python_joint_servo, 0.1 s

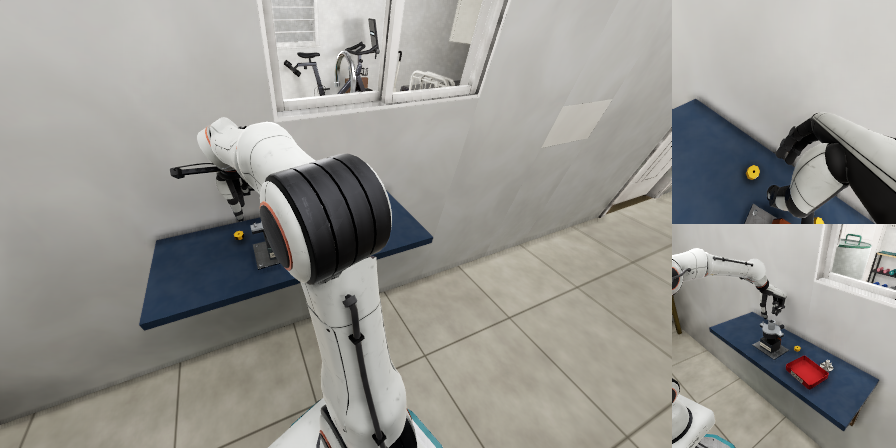R joints 6 11 94 -24 45 7, 705 -71 138, 1 -1 -100, 95 -30 1, 49, tips 21 31 177, 34 102 178, 9 102 178, -14 57 94, -31 56 84. Torso joints 336. Base. Camera 8 103 613, 60 -48 -64, -63 -78 0
arm.servo_j([0.098, 0.185, 1.649, -0.413, 0.781, 0.121])
arm.gripper.move(0.049)
arm.move_thumb(0.021, 0.031, 0.177)
arm.move_index(0.034, 0.102, 0.178)
arm.move_middle(0.009, 0.102, 0.178)
arm.move_ring(-0.014, 0.057, 0.094)
arm.move_little(-0.031, 0.056, 0.084)
torso.move(0.336)
base.move(0.000, 0.000, 0.000)

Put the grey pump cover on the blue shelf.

arm.servo_j([0.142, 0.096, 1.662, -0.380, 0.870, 0.007])
arm.move_thumb(0.021, 0.032, 0.177)
arm.move_ring(-0.014, 0.057, 0.093)
arm.move_little(-0.030, 0.056, 0.084)
